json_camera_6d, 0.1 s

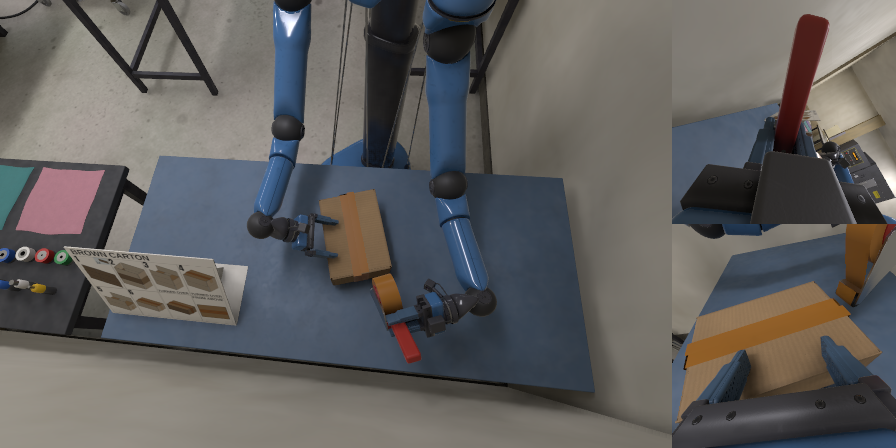R -9 45 992, 88 18 44, -3 94 -34, 94. L 139 247 798, -97 26 -3, -22 -87 -44, 26. Base. Camera 1067, -6 -34 -94
{"right": {"position": [-0.009, 0.045, 0.992], "rotation": [0.478, -0.290, -0.829, -0.025, 0.939, -0.343], "gripper": 0.094}, "left": {"position": [0.139, 0.247, 0.798], "rotation": [0.139, 0.415, -0.899, -0.221, -0.872, -0.436], "gripper": 0.026}, "base": [0.000, 0.000, 0.000]}

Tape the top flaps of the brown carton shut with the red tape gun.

{"right": {"position": [-0.008, 0.047, 1.000], "rotation": [0.490, -0.281, -0.825, -0.026, 0.942, -0.336], "gripper": 0.094}, "left": {"position": [0.165, 0.238, 0.792], "rotation": [0.172, 0.419, -0.892, -0.243, -0.859, -0.450], "gripper": 0.000}, "base": [0.000, 0.000, 0.000]}
